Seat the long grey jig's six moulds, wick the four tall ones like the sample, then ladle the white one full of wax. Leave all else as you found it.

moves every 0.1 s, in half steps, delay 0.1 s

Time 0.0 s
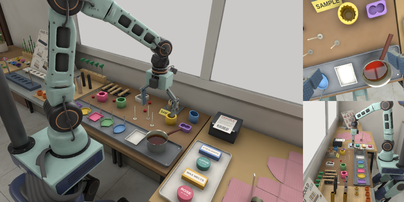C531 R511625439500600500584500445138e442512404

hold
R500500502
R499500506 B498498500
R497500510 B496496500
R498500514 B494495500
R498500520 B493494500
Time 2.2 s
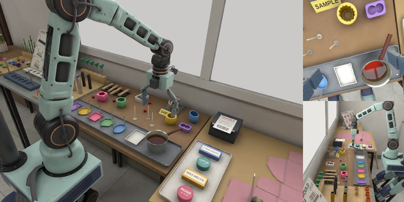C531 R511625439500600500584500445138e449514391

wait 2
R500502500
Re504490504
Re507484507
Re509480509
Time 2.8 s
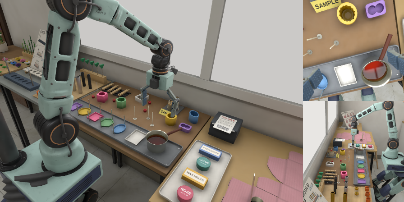C531 R511625439500600500584500445138e449513391

Re511480509
Re511476509
Re513474511
Re516470512
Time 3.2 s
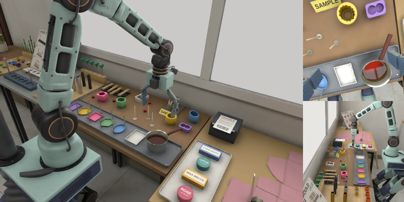C531 R511625439500600500584500445138e452507394

Re516470514
R500502500e516470516
Re518470516
Re518470516
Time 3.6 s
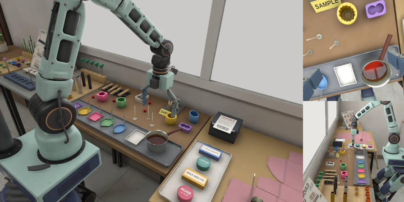C531 R511625439500600500584500445138e455502396

R500500500e518470516
Re520470516
Re520472516
Re520472516
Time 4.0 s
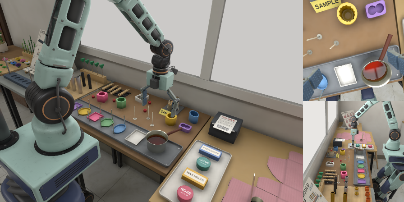C531 R511625439500600500584500445138e459495400

Re520472518
Re520474518
Re520474518
R502498500e522474516
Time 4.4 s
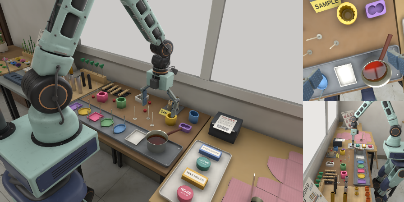C531 R511625439500600500584500445138e463489404

Re520478514
Re514484513
Re509488509
Re507490505
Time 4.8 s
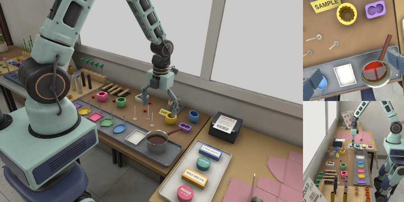C531 R511625439500600500584500445138e467485407

R500498500
hold
hold
hold
hold
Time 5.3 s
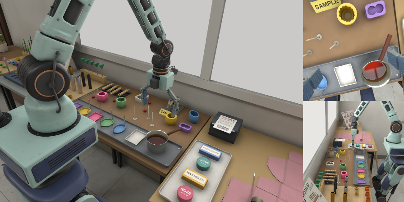C531 R511625439500600500584500445138e468484408

R506488503500496500500
R515480510500492500460
R537484522500482500460
R554496532498472500460
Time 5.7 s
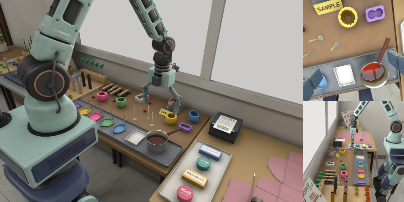C531 R513622440500600500586500449138e468483407

R567508539498466500500
R571518542500464500500
R571522542502462498500
R571524542502462498460
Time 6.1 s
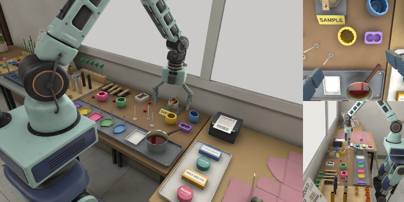C531 R528625449499600499596501473129e477490411

R571524542502462498460
R571526542500464500460
R569524540500464498500
R569524540502464498500
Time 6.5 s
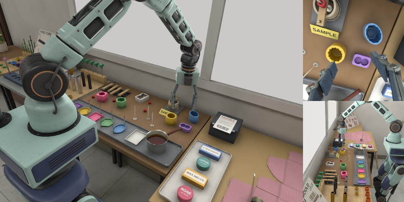C531 R543630458499600499600501501073e489503415

R561520537502468498500
R552518530500474498500
R537512524502482500500
R524508513502488500500
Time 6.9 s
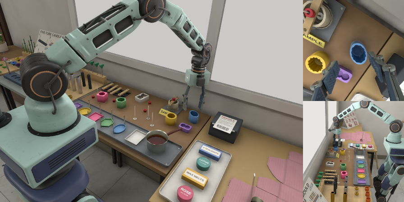C531 R556635466499600499597501524069e498519419

hold
hold
hold
hold
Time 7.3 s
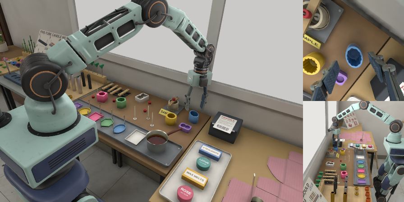C531 R558635467500600500596500527069e499520419

R502508500500500498494
R502520498
R502534496
R504542498
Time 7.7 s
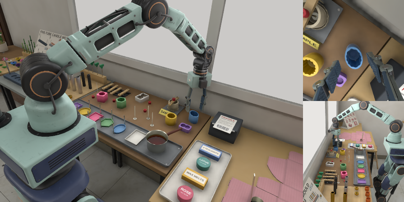C531 R558638466501600500596500527063e499521419

R502540500
R500530500
R500520500
R500512500
